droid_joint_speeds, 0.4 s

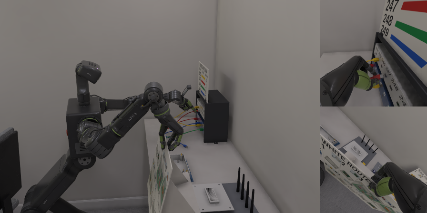R joints 159 77 -114 65 90 -115 -13, 321 -591 374, -27 1 -96, 96 0 -27, 0, tips 15 36 124, 21 49 125, 4 48 124, -12 45 120, -28 48 109. L joints 75 29 -58 69 17 -88 128, 721 302 182, 69 -8 -71, -8 -100 3, 1, tips 14 -34 125, 16 -56 126, 6 -45 63, -10 -42 56, -22 -42 51. Torso joints 345. Base. Camera 71 -1679 905, 20 93 -32, 98 -21 -2

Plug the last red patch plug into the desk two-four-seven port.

[0.00, 0.00, 0.00, 0.00, 0.00, 0.00, 0.00, 1.00, 0.000, 0.000, 0.000, 0.000, 0.000, 0.000, 0.000, 0.000, 0.000, 0.000, 0.000, 0.000, 0.000, 0.000, 0.000, 0.10, -0.14, -0.01, -0.25, 0.04, -0.10, -0.11, 1.00, 0.000, 0.000, 0.000, 0.000, 0.000, 0.000, 0.000, 0.000, 0.000, 0.000, 0.000, 0.000, 0.000, 0.000, 0.000, 0.000, 0.000, 0.000, 0.000]
